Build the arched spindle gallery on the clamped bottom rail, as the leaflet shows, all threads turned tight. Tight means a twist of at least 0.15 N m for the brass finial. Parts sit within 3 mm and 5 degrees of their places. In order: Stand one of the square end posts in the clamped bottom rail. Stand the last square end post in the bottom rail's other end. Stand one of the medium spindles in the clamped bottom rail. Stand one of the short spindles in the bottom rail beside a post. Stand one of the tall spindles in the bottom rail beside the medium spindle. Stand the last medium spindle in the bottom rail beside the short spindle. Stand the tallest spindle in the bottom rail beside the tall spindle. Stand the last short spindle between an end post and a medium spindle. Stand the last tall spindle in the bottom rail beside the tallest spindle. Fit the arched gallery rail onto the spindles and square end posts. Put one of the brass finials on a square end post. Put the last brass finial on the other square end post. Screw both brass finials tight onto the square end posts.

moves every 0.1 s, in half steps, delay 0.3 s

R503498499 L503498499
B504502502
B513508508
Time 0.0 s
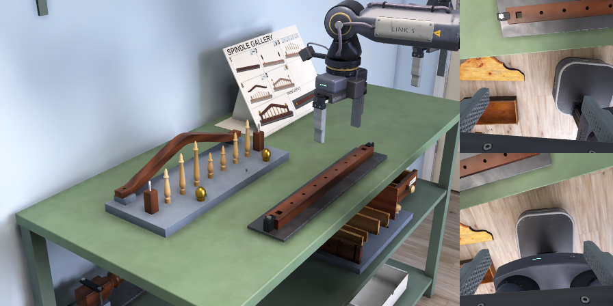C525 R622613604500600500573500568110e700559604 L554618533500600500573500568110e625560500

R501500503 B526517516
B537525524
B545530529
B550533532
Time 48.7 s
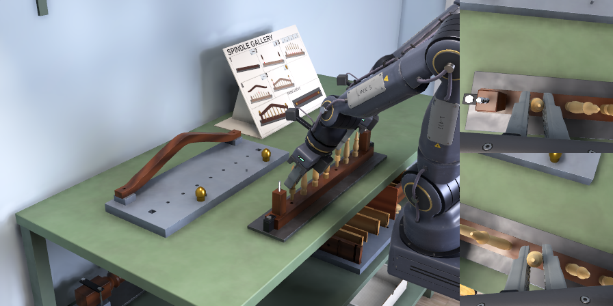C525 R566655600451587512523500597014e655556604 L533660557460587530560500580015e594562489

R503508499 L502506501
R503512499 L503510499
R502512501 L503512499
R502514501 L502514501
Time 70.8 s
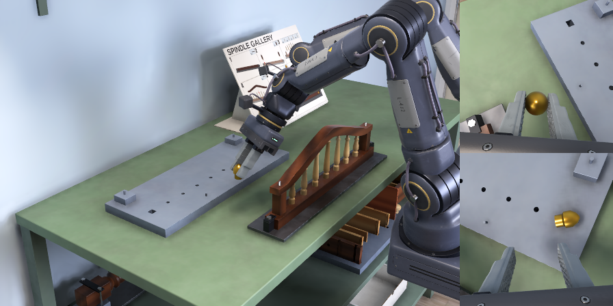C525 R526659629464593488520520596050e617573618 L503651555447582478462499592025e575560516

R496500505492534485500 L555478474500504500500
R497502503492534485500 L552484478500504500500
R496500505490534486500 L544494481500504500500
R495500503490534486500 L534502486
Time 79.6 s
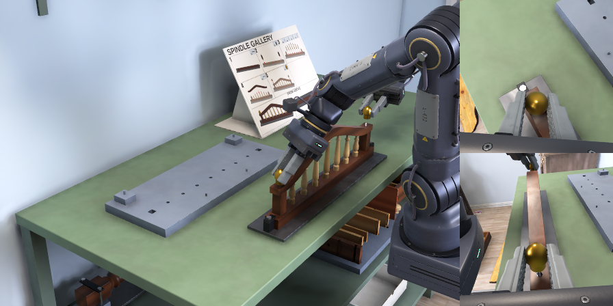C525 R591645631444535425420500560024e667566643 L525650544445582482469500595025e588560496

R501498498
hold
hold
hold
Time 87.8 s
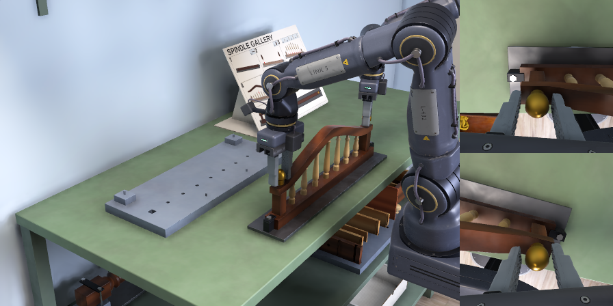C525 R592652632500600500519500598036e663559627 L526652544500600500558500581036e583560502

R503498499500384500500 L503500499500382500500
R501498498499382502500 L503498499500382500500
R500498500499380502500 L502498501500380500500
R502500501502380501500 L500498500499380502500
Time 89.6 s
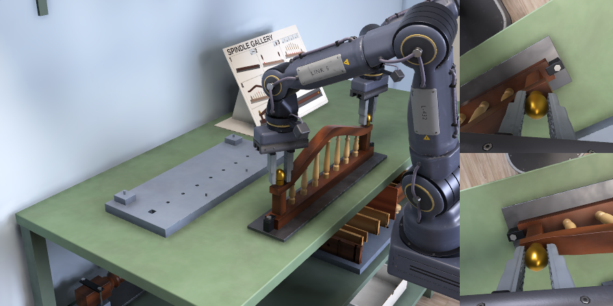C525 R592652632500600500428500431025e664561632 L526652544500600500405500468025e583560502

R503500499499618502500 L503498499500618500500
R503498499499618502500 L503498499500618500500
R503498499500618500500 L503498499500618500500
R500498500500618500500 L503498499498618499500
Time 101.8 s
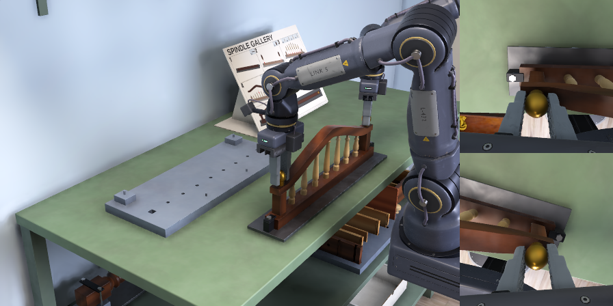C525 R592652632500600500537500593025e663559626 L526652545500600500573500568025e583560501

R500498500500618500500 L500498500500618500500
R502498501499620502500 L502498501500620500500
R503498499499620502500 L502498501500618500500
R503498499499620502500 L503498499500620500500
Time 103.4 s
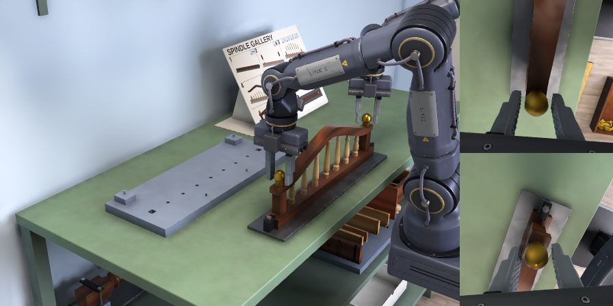C525 R592652632500600500600500492036e662558624 L526652545500600500587500451036e582561501

R503498499500380500500 L503498499500380500500
R503498499500380500500 L501498498500380500500
R503498499500382500500 L501498498500384500500
R502500501500380500500 L502498501500380500500
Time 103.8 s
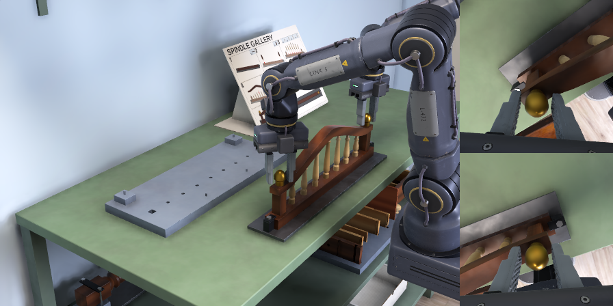C525 R592652632500600500573500569036e662559626 L526652545500600500595500532036e582561501

R500500500500382500500 L502498501500380500500
R501498498500382500500 L503500499500382500500
R503498499500380500500 L503500499500380500500
R503498499502380501500 L503498499500380500500
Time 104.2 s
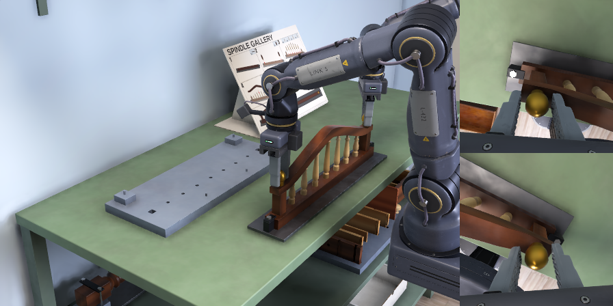C525 R592652632500600500498500600036e663560628 L526652545500600500540500591036e582560501

R502500501502382501500 L502498501500382500500
R502500501500382500500 L502498501500382500500
R503500499500382500500 L503498499500382500500
R503498499500380500500e499500502 L503498499500380500500
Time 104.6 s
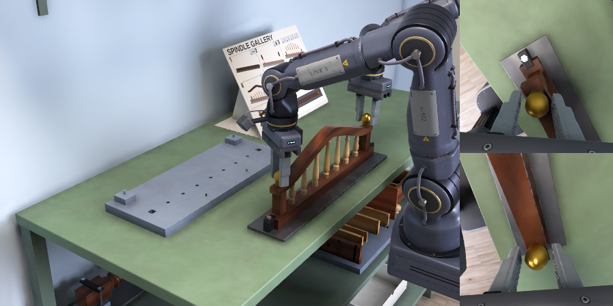C525 R592652632500600500424500565036e663560629 L526652545500600500459500591036e582560501

R503498499500382500500 L503498499500380500500
R500498500500382500500 L500500500500382500500
R502500501500380500485 L500500500499382502485
R502500501500380500500 L502498501499382502500
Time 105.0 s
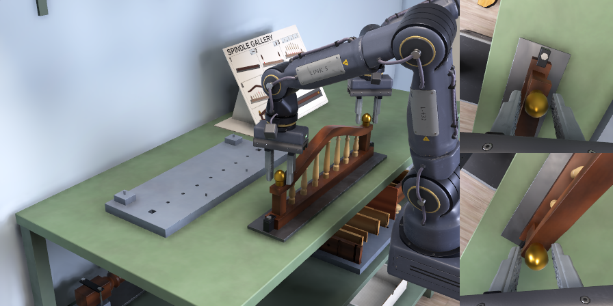C525 R592652632500600500401500488036e663561631 L526652545500600500405500531036e583560501

R503498499499390502500 L504498499500388500500
R503498499499428502500 L503498499500426500500
R503498499500470500500 L501500498500470500500
hold
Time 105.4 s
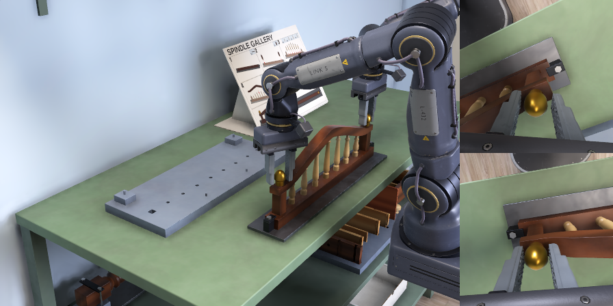C525 R592652633500600500442500418025e663561632 L526652545500600500413500451036e582560502

hold
hold
hold
R501498498500546500500 L503498499500546500500
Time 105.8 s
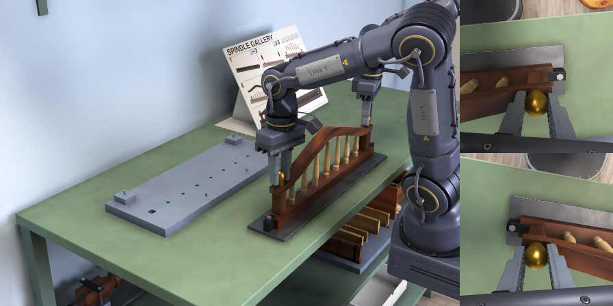C525 R592652632500600500462500408025e664561633 L526652545500600500426500432025e582560502

R501498498500592500500 L503498499500592500500
R501498498500618500500 L503498499500618500500
R503498499499618502500 L503498499500618500500
R503498499499618502500 L503498499500618500500
R503498499500618500500 L503498499500618500500
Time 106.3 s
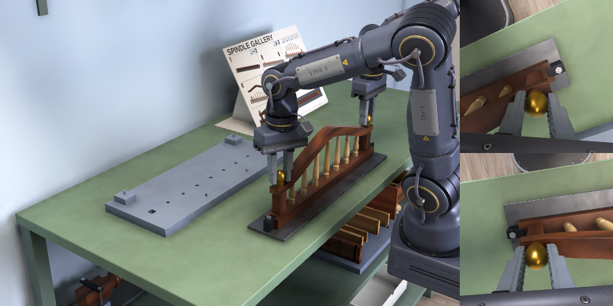C525 R592652632501600500428500431025e663561632 L526652545500600500405500467025e582560502

R501498498500618500500 L503498499500618500500
R501498498500620500500 L503498499500620500500
R501498498500620500500 L503498499500620500500
R501498498500618500500 L503498499498618499500
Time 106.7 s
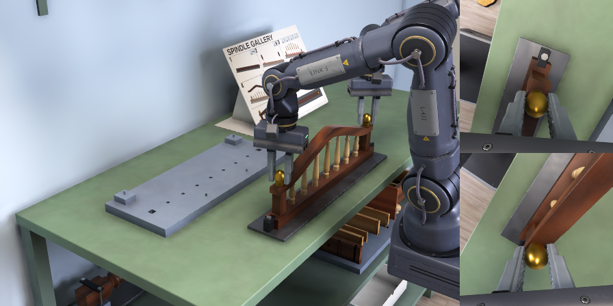C525 R592652632500600500400500507025e664561631 L526652545500600500412500548025e583560501

R503498499499618502500 L503498499498618499500
R503498499499618502500 L501498498498618499500
R502498501500618500500 L501498498500618500500
R503498499498620499500 L501498498500620500500
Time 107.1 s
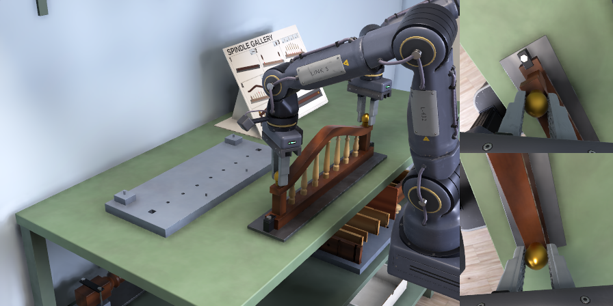C525 R592652632500600500439500579025e663560629 L526652545500600500477500597025e583560501

R503498499498620499500 L503498499500620500500
R503498499500618500500 L503498499497618501500
R501498498500618500500 L503498499499620502500
R503498499500618500500 L501498498500618500500
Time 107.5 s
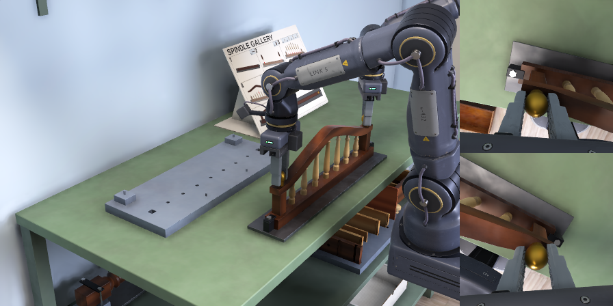C525 R592652632500600500517500599025e663559627 L526652545500600501557499582025e582560501

R503498499499618502500 L501498498500618500500
R503498499499618502500 L503498499499618502500
R501498498500620500500 L503498499499620502500
R501498498498618499500e492496485 L503498499500618500500
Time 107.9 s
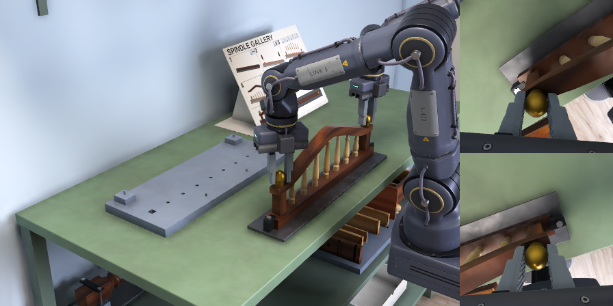C525 R592652632500600500584500554025e662559626 L526652545500600500599500514025e582560501

R502498501500618500500 L503498499498618499500
R502496501499620502511 L503498499500620500510
R502496501500620500500 L503498499500620500500
R503498499500604500500 L503498499500604500500
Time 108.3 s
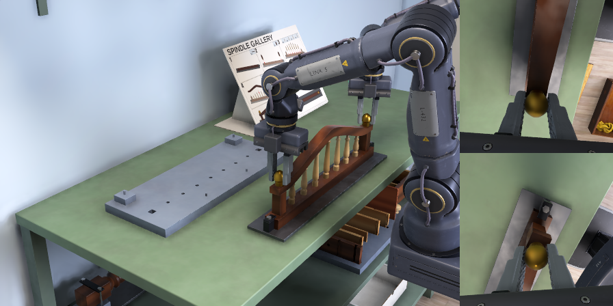C525 R592652632500600500596500474025e662558624 L526652545500600500576500436025e582560501

R503498499500526500500 L503498499499526502500
R503498499500440500500 L503498499500440500500
R502498501500392500500 L502498501500392500500
R500500500500382500500 L500498500500382500500
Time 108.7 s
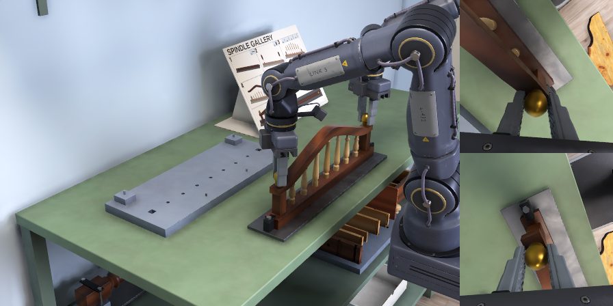C525 R592652632500600500552500415029e661558621 L526652544500600500512500401034e582561500

R502500501499380502500 L502498501500380500500
R503498499499380502500 L503498499500380500500
R503498499500382500500 L503498499500382500500
R503498499502380501500 L503498499500380500500
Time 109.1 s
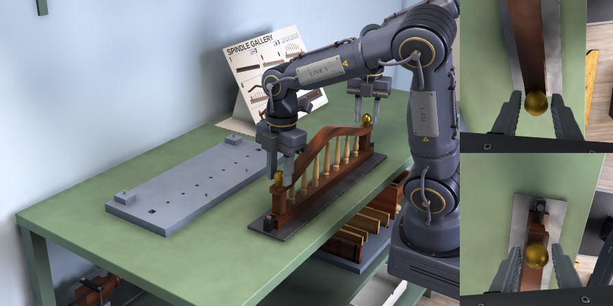C525 R592652632500600500596500472036e661558623 L526652544500600500575500434035e582560500

R502500501502382501500 L502500501500382500500
R503500499500382500500 L502500501500382500500
R503500499500382500500 L502498501500382500500
R503498499500382500500 L501498498500382500500
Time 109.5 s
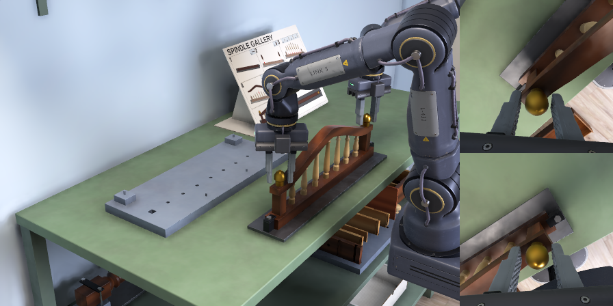C525 R592652632500600500585500552036e662559625 L526652544500600500599500511035e582560501

R502498501500380500500 L503498499500380500500
R502498501500380500500 L503498499500380500500
R502500501500382500500 L502498501502382501500
R503500499502382501500 L502498501502380501500
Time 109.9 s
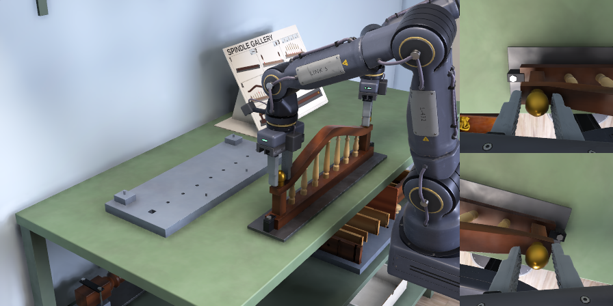C525 R592652632500600500519500598036e663559627 L526652544500600500558500581035e582560501

R503500499502382501500 L503500499500382500500
R503498499500382500500 L503500499500384500500
R503498499500384500500 L502498501500384500500
R501498498500382500500 L502498501500382500500
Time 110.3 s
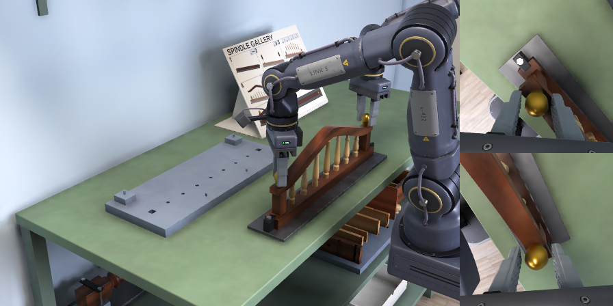C525 R592652632500600500439500579036e663560629 L526652545500600500478500597035e583560501

R500498500500380500500 L501498498500380500500
R502500501500380500500 L501500498500380500500
R502500501500382500500 L503498499502382501500
R503498499500380500477 L504498501500380500478
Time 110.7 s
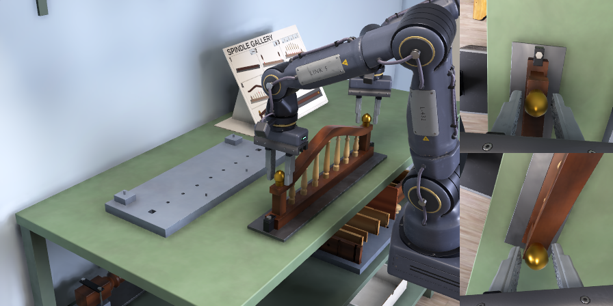C525 R592652632500600500400500508036e663560630 L526652545500600500413500549035e582560501

R503498499499382502500 L503498499500382500500
R503500499499396502500 L501500498500396500500
R503500499500474500500 L503498499499474502500
R502500501500560500500 L502498501499560502500
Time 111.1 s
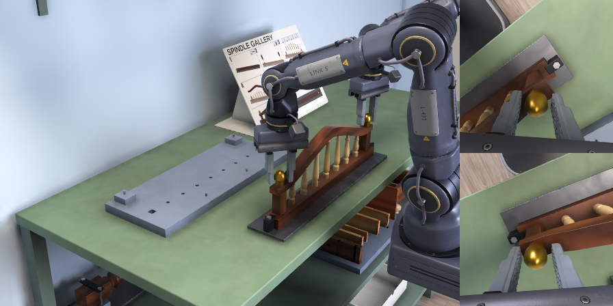C525 R592652632500600500427500432035e663561632 L526652545500600500405500469035e583560501

R502500501500608500500 L502498501500608500500
R503500499500620500500 L502498501500620500500
R503498499500620500500 L502498501500620500500
R503498499500620500500 L503498499500618500500
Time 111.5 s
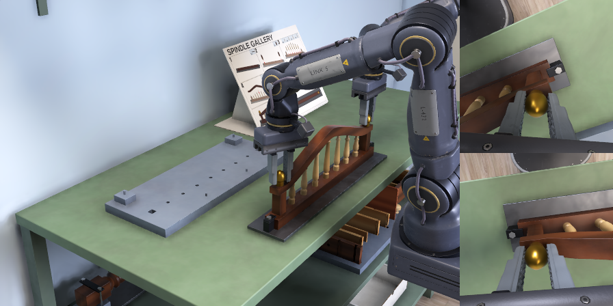C525 R592652632500600499429500430024e664561633 L526652545500600500406500467025e583560501

R503498499500618500500e494494485 L503498499500618500500
R503498499501618498500 L503498499500620500500
R503498499498618499500 L503498499500618500500
R503498499498618499500 L503498499498618499500
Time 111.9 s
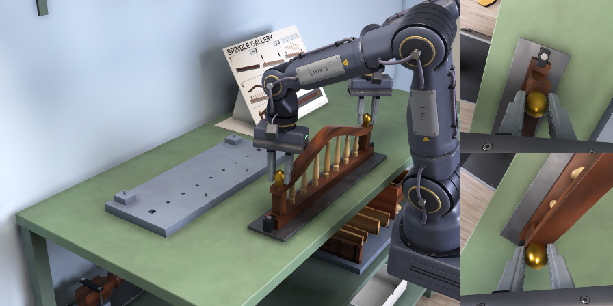C525 R592652632499600500400499507024e664561631 L526652545499600500412500548025e583560501

R503498499498618499500 L503498499498618499500
R503498499498620499500 L503498499498620499500
R503498499498620499500 L503498497498620499500
R501498498498620499500 L503498497498620499500
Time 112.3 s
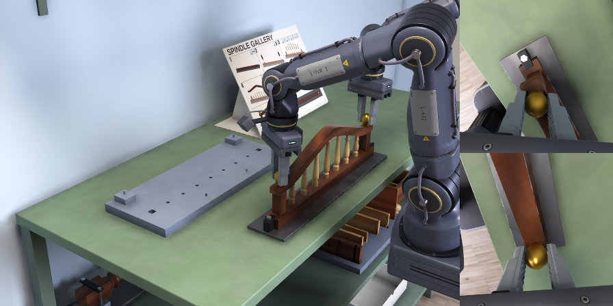C525 R592652633500600500438499578024e663560629 L526652545500600500477500597025e583560501

R501498498498620499500 L501498498498620499500
R501498498499618502500 L501498498499618502500
R501498498499618502500 L501498496499618502500
R501498498499620502500 L501498496499620502500
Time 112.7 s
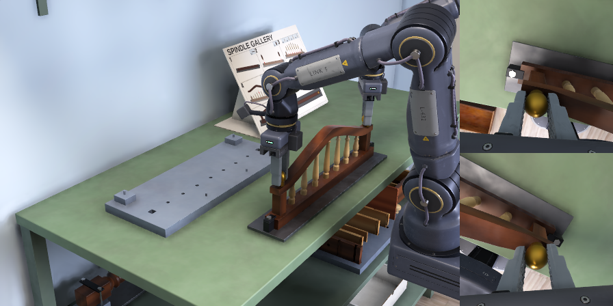C525 R592652633500600500517500599024e663559627 L526652545500600500557499582025e582560501

R501498498500624500500 L501496498499620502500
R501498498500624500500 L501496498500622500500
R501498498500622500500 L501498498500622500500
R501498498499622502500 L502498501500622500500
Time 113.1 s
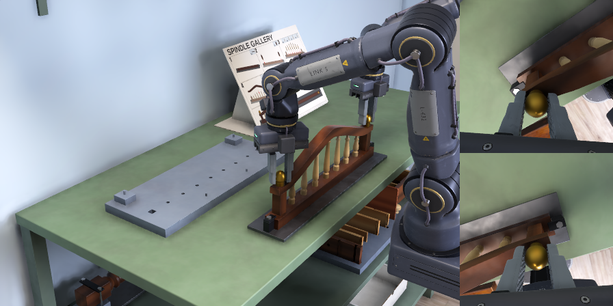C525 R592652633500600500584500555025e662559626 L526652545500600500599500514025e582560501

R501498498499618502500 L502498501499620502500
R502498501499622502500 L503498499500622500500
R502500501500620500500 L503498499500620500500
R502500501500612500500 L503498499500614500500
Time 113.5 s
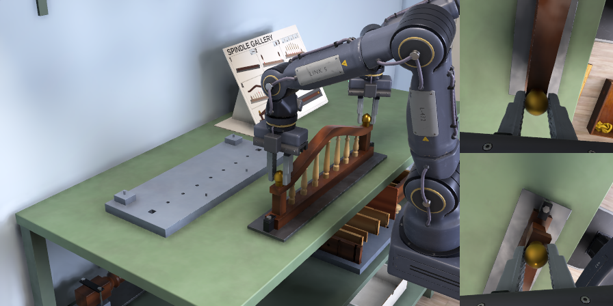C525 R592652632500600500597500474026e662558624 L526652545500600500576500436025e582560501

R502500501500576500500 L503498499500574500500
R503500499500532500500 L503498499500530500500
hold
L503498499500504500500
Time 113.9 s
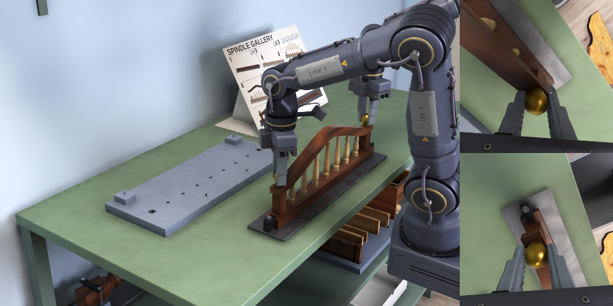C525 R592652632500600500549500413025e661558622 L526652545500600500508500400025e582560500

hold
hold
R503498499500524500500 L503498499500524500500
R503498499500540500500 L503498499500542500500
R502500501500534500500 L503498499500534500500
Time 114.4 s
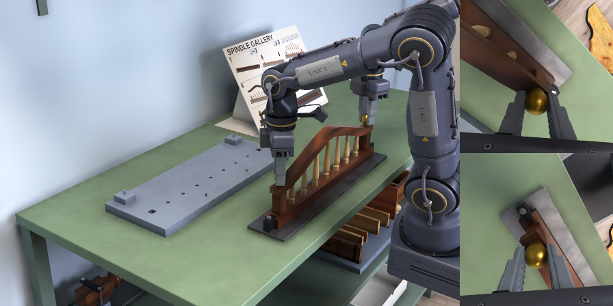C525 R592652632500600500544500410024e661558621 L526652545500600500503500400025e582560500

hold
R502500501500506500500
hold
hold
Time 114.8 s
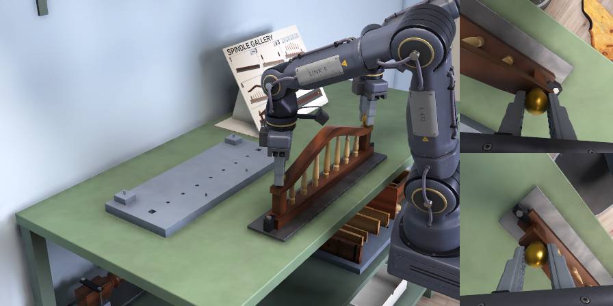C525 R592652632500600500528500404025e661557621 L526652545500600500484500401025e582561500

L503498499499522502500
L503498499499540502500
L503498499500534500500
hold
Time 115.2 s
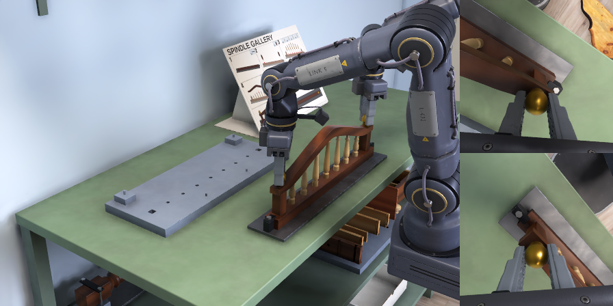C525 R592652632500600500526500404025e661557621 L526652545500600500483500401025e582561500

hold
hold
R503500499500502500511 L501498498500502500511
hold
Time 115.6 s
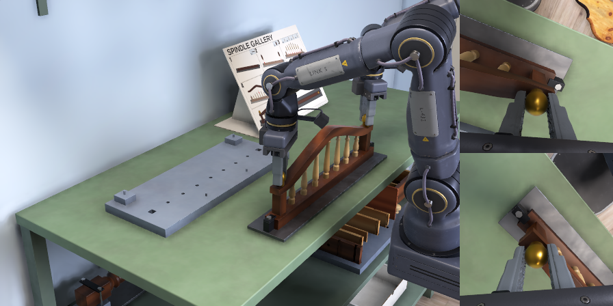C525 R592652632500600500526500403025e661557621 L526652545500600500465500406024e582561500

hold
hold
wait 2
R502480501 L502484501
R502450501 L503460499
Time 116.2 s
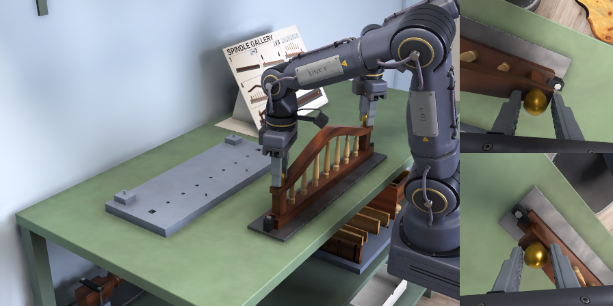C525 R592652632500600500526500403036e661558621 L526652544500600500464500407035e582561500

R506422506 L508432496
R517408518 L513414492
R533416541 L527416484
R550440564 L542432470
